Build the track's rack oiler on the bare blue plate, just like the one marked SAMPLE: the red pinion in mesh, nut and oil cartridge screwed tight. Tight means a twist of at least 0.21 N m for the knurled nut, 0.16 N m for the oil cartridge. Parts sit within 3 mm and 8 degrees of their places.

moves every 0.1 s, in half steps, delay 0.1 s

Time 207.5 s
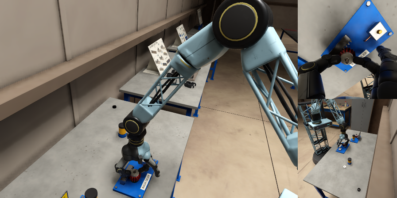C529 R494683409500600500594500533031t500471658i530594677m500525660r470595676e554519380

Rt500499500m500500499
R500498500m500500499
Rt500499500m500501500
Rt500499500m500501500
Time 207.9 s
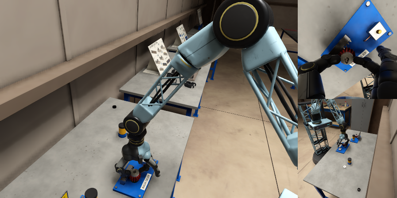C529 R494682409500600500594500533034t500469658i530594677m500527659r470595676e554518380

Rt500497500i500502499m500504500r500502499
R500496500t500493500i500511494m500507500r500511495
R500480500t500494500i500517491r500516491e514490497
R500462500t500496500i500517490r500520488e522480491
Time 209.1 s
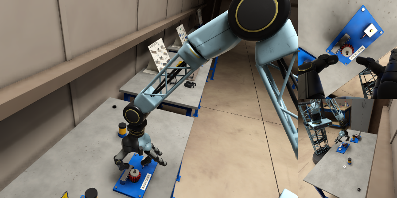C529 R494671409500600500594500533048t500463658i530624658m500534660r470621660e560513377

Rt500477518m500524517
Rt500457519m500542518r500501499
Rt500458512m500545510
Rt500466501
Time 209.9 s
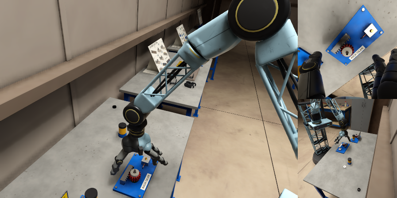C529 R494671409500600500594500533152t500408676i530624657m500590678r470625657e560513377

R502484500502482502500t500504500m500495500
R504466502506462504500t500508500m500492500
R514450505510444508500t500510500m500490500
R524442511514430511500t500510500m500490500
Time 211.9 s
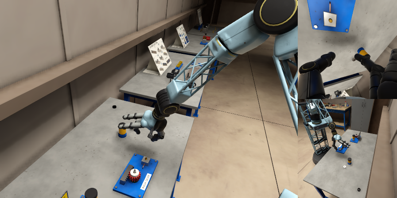C529 R502666457472590534406468507054t500454676i530624657m500532678r470625657e585515396

R486510541511458482500t500512500e530538557
R486510539509458482500t500501500m500498500e533544562
R486510539507458480500t500503499i500498502m500494498r500497502e539554568
R486510539505458478500t500503500i500501499m500501500r500500499e533556564
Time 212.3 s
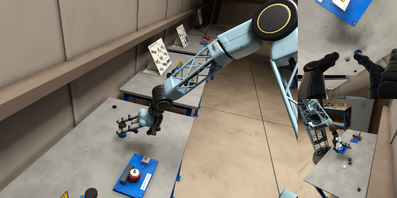C529 R499668466475592531405483475043t500462676i530624658m500528678r470624658e592525410

R484512541505456480500t500506500m500502501r500501499e526558557
R482512541503454480500m500503501
R484512543501454478500t500502499i500501499m500498499
R484512543501452478500t500502500i500503497m500500499
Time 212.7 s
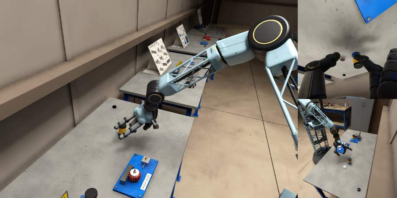C529 R496671475480595525418498443039t500467676i530622659m500529678r470625657e596538422

R482512543499450480500m500501500
R482512545497448480500e498576548
R482514547495448480500e490578544
R482516547495446480500e480578537
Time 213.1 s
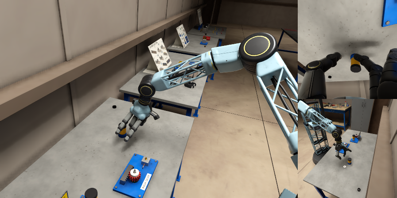C529 R492674484487598516446507416038t500468676i530622659m500529678r470625657e596554432

R480516545495444482500e473578531
R482516547493444484500
R482516547493444486500
R480518545493442486500
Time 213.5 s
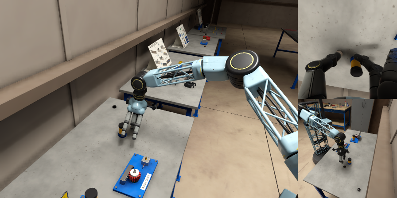C529 R488677494494600506487505401038t500468676i530622659m500529678r470625657e589571438

R480518543493444488500
R484520535494450492500
R491516526496462494500
R495508514500480498500
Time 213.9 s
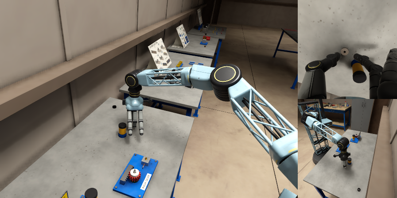C529 R485681502500600499524499403038t500468676i530622659m500529678r470625657e578585439

R496504506502494500500
R500500504
hold
hold
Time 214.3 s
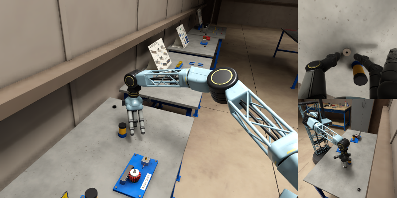C529 R485681503500600500527500404038t500468676i530622659m500529678r470625657e577586439

hold
R498514500e500516504
R498528502
R500534502
R500528500
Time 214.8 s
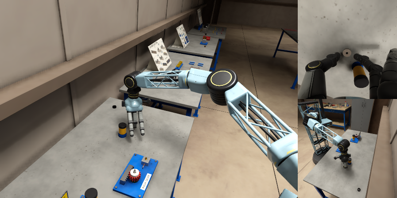C529 R484685503500600500527500404038t500468676i530622659m500529678r470625657e577589439

R500524498
R500518500
R500508500
hold
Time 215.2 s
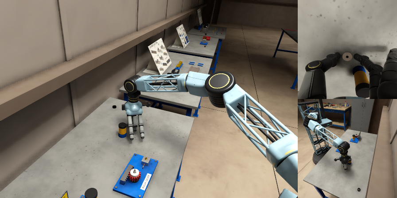C529 R484690503500600500527500404038t500468676i530622659m500530678r470625657e576591439

hold
Rt500504500i500502498m500497500
Rt500505500m500495500
Rt500505500
Rt500505500m500495500
Rt500505500m500496500
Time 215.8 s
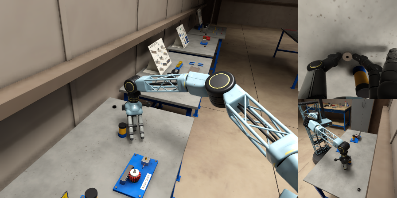C529 R484690503500600500527500404028t500473676i530621660m500525678r470625657e576591439

Rt500505500m500495500
Rt500503499m500496499r500499501
Rt500507497i500499500m500488496r500494505
Rt500512495i500496503m500481492r500493506
Rt500513495i500493505m500480492r500492506
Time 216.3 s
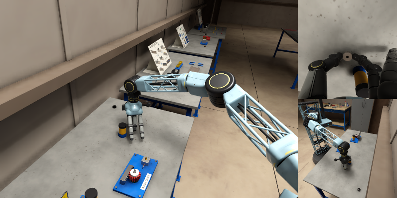C529 R484690503500600500527500404025t500475676i530619662m500523678r470622659e576591439

Rt500513496i500494504m500480493r500492506
Ri500497502r500492506
R500494500i500499500r500492505
R500480500500498500500r500492505
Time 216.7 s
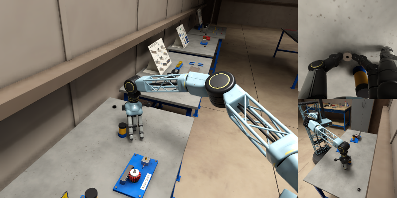C529 R484690503500600500527500404024t500476675i530606671m500522678r470612667e576591439

R503464488500492500500r500492505
R507450470500484500500r500492505
R514446447498476500500i500505497r500492505
R521448423498468500500r500493504e560436499
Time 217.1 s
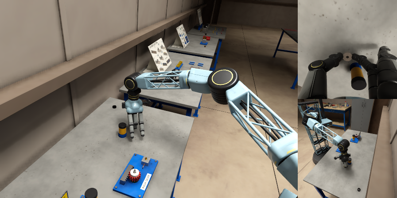C529 R485682499500600501535501406024t500476675i530602674m500523678r470602673e582581439

R524458405498466498500e562440497
R524464399498464498500e558442493
R525472395498464500500e552444490
R525474395498464500500e549448488
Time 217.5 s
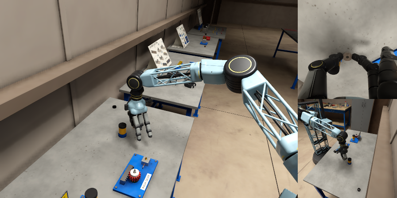C529 R490673478500600501558501419024t500476675i530607671m500523678r470597676e595568438

R525478395498466500500e543456488
R521480393496466498500e537462488
R519484391496464498500e528468489
R517486391496464500500e524470489
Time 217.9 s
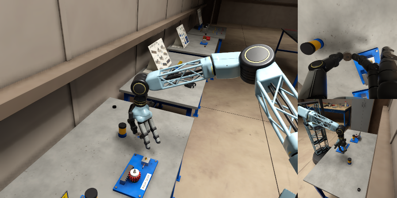C529 R496669455500600501577501436024t500476675i530607671m500523678r470597676e603558435

R513488390498464500500e517474489
R509488390498464498500e509478488
R501490390498466498500e496482490
R495494390498466500500
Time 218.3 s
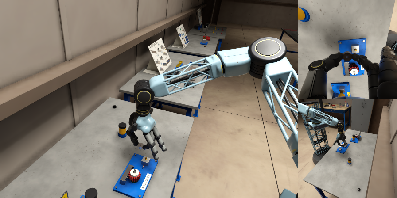C529 R498666429500600501592500462024t500476675i530607671m500523678r470597676e605552432

R487500395496466500500
R480504403498468498500
R479508421498474498500e464508500
R482512445498480500500
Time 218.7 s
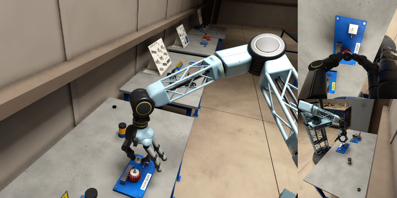C529 R495666410500600501598500482024t500476675i530607671m500523678r470597676e598551430

R491512470498486500500
R495508486
hold
hold
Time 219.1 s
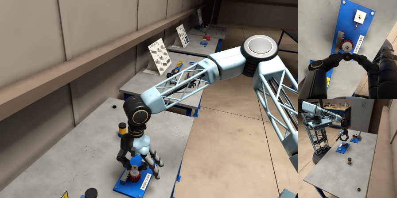C529 R493668404501600500600500490024t500476675i530607671m500523678r470597676e595552431

R500500500
R500500498
hold
hold
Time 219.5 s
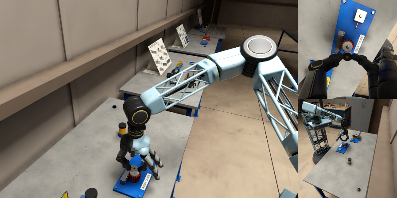C529 R493669404500600500600500490024t500476675i530607671m500523678r470597676e595552431

hold
R500502504
R502502508
R501504512
R501502512
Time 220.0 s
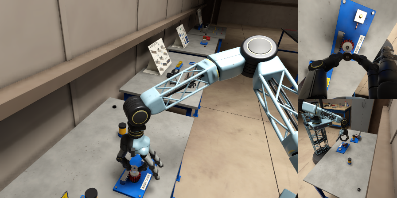C529 R494669405500600500600500490024t500476675i530607671m500523678r470597676e596553431

R500502510
R500504510
R502506510
R502506508
